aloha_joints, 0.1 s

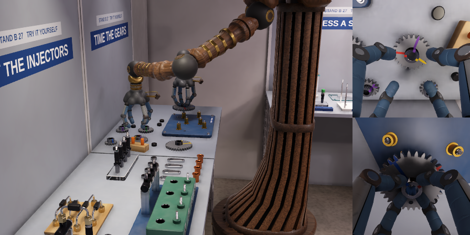R joints 59 59 -110 124 53 -92 40, 490 -172 107, 0 0 -100, 87 49 0, 31, tips 0 -25 177, 27 -1 178, 0 26 177, -24 0 177. L joints 47 65 -99 94 64 -84 6, 678 214 98, 0 0 -100, -71 70 0, 79, tips 0 49 179, 50 0 179, 0 -49 179, -50 0 179. Torso joints 444. Base. Camera 163 2208 742, 15 -95 -29, -99 -15 0
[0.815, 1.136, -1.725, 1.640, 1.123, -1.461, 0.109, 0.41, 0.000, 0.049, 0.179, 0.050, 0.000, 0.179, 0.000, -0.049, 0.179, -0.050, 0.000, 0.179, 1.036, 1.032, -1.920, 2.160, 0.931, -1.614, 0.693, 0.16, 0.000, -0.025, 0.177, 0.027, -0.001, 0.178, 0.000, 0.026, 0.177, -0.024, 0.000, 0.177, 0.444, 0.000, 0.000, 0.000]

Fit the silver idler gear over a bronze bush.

[0.816, 1.136, -1.726, 1.641, 1.122, -1.461, 0.110, 0.41, 0.000, 0.049, 0.179, 0.050, 0.000, 0.179, 0.000, -0.050, 0.179, -0.050, 0.000, 0.179, 1.035, 1.033, -1.916, 2.163, 0.934, -1.618, 0.695, 0.08, 0.000, -0.002, 0.163, -0.009, 0.001, 0.155, 0.002, -0.008, 0.156, 0.006, 0.000, 0.158, 0.444, 0.000, 0.000, 0.000]
